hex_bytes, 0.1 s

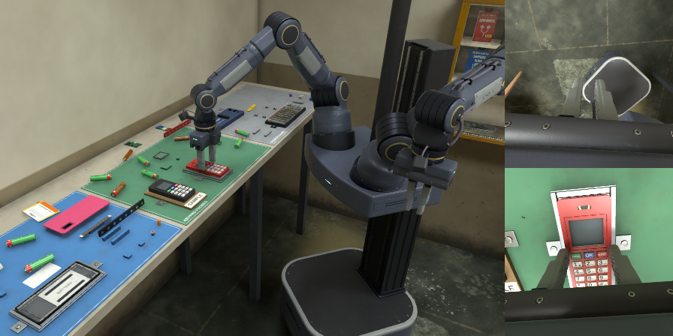R -143 645 1184, 0 100 0, 46 0 89, 52. L 359 512 744, 0 100 0, -80 0 60, 15. Base. Camera 1535, 0 49 87, 100 -1 0

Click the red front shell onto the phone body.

80080081A800800800880800800800800800800DCD800800800
